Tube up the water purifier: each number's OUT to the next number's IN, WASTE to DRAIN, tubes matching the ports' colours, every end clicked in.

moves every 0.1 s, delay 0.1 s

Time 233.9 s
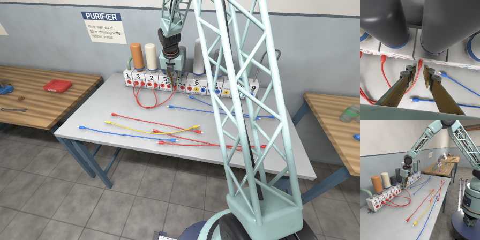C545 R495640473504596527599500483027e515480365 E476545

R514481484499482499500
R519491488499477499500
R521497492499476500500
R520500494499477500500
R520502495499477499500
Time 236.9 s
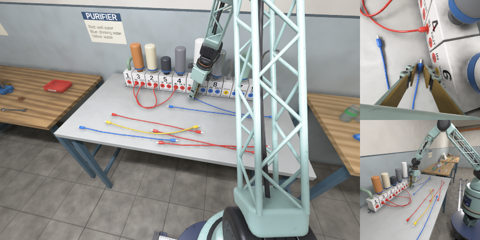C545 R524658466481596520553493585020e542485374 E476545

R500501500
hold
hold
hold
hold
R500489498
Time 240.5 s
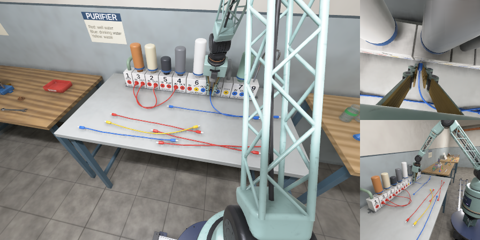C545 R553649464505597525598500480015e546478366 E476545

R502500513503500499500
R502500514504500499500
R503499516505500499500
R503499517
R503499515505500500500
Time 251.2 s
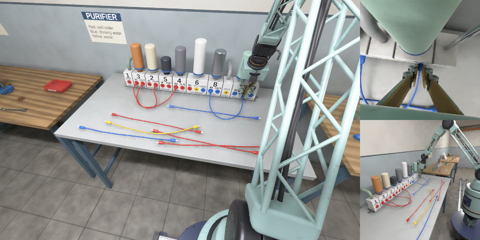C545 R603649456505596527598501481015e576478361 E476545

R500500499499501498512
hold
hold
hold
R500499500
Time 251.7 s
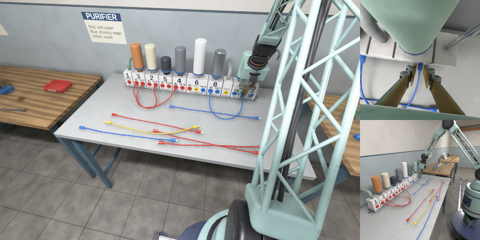C545 R603649456506596526598499480027e575478361 E476545

R500491497
R499480493500501500500
R499470486500505500500
R500467482500510500500
R502474478500517500500
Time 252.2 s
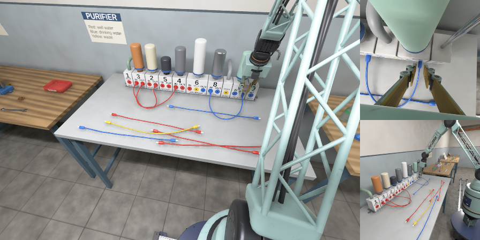C545 R603640452507596526597500475027e572470351 E476545

R504485478499522501500
R505495479499524501500
R505498479499524500500
R504499479498525499500
R505500479498526499500
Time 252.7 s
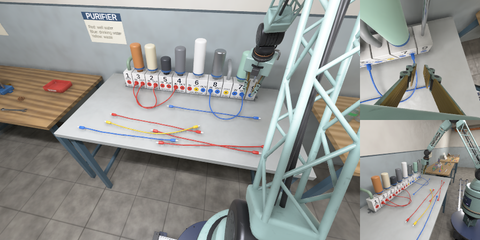C545 R605633440516596522578501438027e568465344 E476545

R506502479498527500500
R506502478499528500500
R506501478499528500500
R506500478499527500500
R507501479499527500500
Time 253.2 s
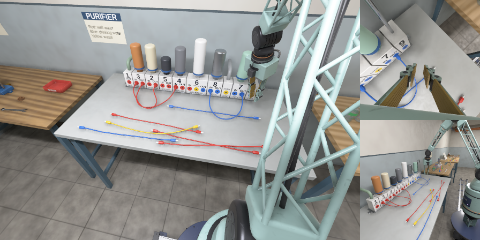C545 R608634428524597511537501407027e566464343 E476545

R507504479498527500500
R506509479498526500500
R506518481499524500500
R504523486499518500500
R502522493499509500500
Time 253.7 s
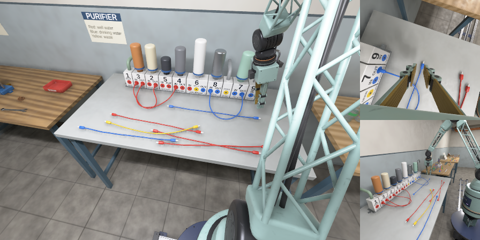C545 R611639417525597498491501400027e569467347 E476545

R500515498
R499507500
hold
R500499500
hold
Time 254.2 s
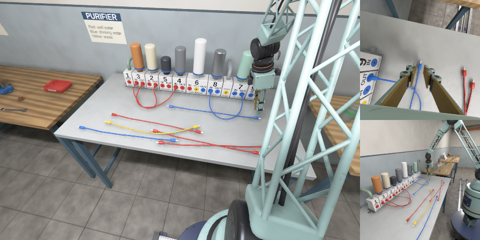C545 R611644416525597496486500401027e570469350 E476545

hold
R500510500500501500500
R500521500500502499500
R500528500500503499500
R500526500500503500500
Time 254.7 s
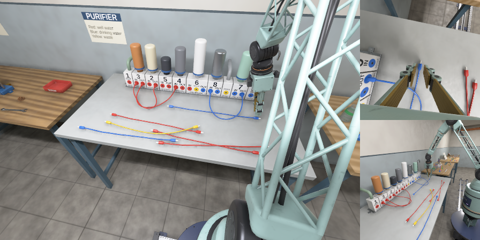C545 R611651416526597496484500401027e571473356 E476545

R500520500
R500513500
R500505500
R500502500
hold
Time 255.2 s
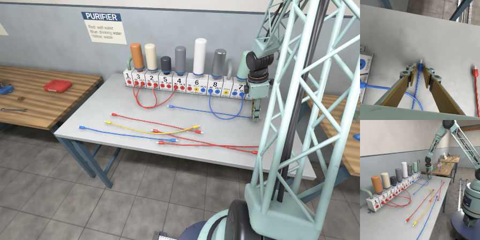C545 R611658416525597495482500402027e572476360 E476545

R500501500500500500473
hold
hold
hold
hold
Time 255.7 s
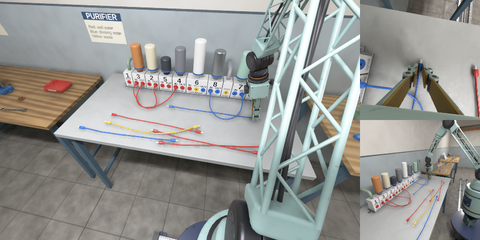C545 R611658416525597495482500402015e572476360 E476545

hold
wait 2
R500489500
R500475500
R500460501500497500500
R500455504500493500500
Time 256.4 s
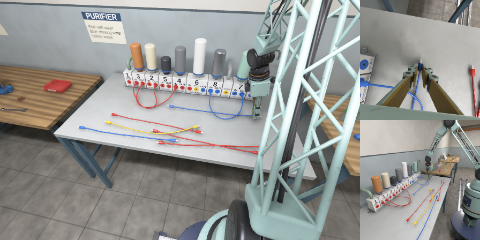C545 R611651416526597496483500401015e570471353 E476545

R501459508499485500500
R501470512499477500500
R501484515500473500500
R501493515500472500500
R502499515501471500500
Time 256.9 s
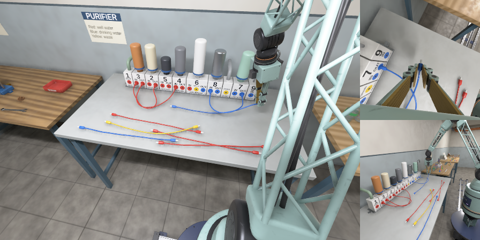C545 R612635422525597505520500402015e568464343 E476545

R502500514501471500500
R502499514501472500500
R502500514501473500500
R501500513501475500500
R501500512501476500500
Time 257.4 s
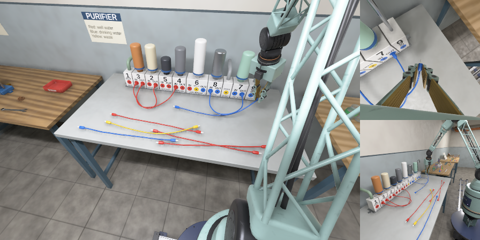C545 R612635429520597517567499426015e571464342 E476545

R502500512501477501500
R502501513501478501500
R502502513500478501500
R502507515500478500500
R503513517501477500500
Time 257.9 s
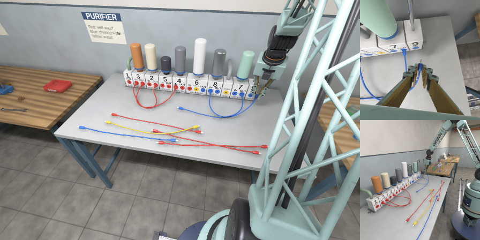C545 R614635436511597523592500460015e576466344 E476545

R503522519501483500500
R503527518501491500500
R503528517
R503520514
R502510510
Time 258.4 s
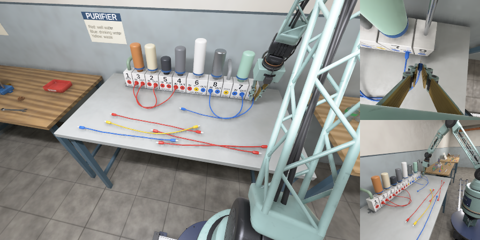C545 R615647446505597525598500480015e582476356 E476545

hold
hold
R500500500
hold
R500500502
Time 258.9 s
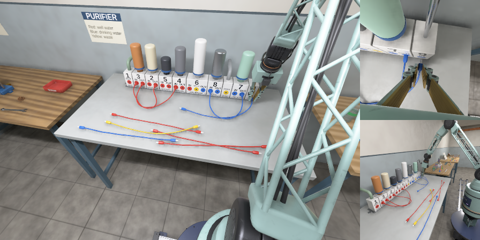C545 R616649448506596526598500480015e582476356 E476545

R501500506
R502500509
R502500509
R501500509
R502500510
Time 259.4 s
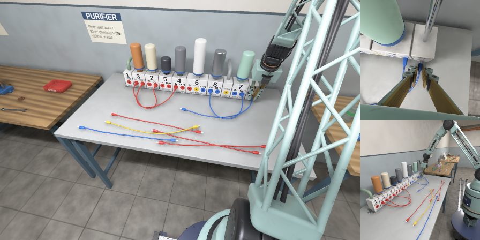C545 R616649451505597525598500480015e583478359 E476545

R503500511502500499500
R503500513504500499500
R503500515
R503500515504500499500
R503500514505500499500
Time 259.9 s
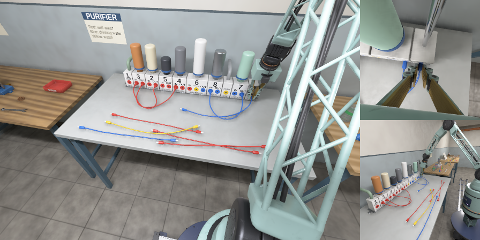C545 R617649454505597525598500480015e583479360 E476545

hold
R503500511504500499500
R502500507501501499500
R501500504501501499500
R500500500501500500500
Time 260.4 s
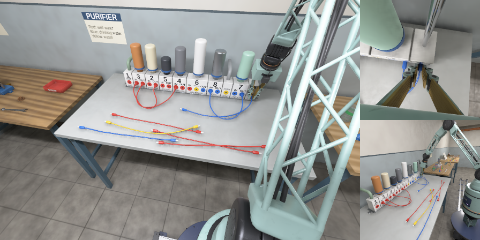C545 R617649453505597525598500480015e583479360 E476545

R500500499500500500500
hold
hold
hold
R500500499501499502512
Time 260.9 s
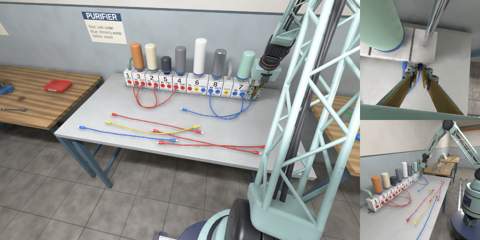C545 R617649453507596526598499480015e583478359 E476545

hold
hold
R500500500
hold
R499493498
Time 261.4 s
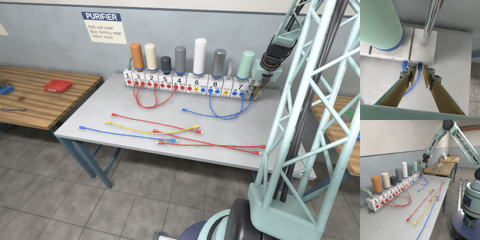C545 R617649453505596526598500480027e583478359 E476545

R499482494
R492472490500498500500
R481469487499494500500
R467473487499488500500
R455482488499483500500
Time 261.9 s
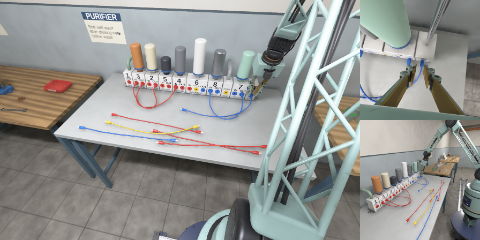C545 R611637449504596527599500486027e577469349 E476545

R446491489499479500500
R441496490499477501500
R440499491499476501500
R440501491499476502500
R439500491499476502500
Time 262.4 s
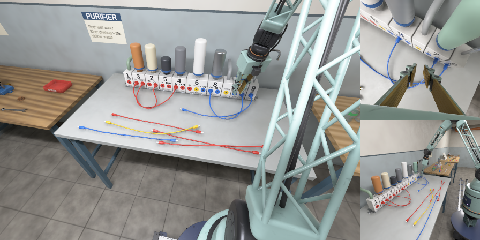C545 R581633443495597526597498526027e564464344 E476545

R439501491499476502500
R438500492499476502500
R439500491499476502500
R439501491499476503500
R438501492499475503500
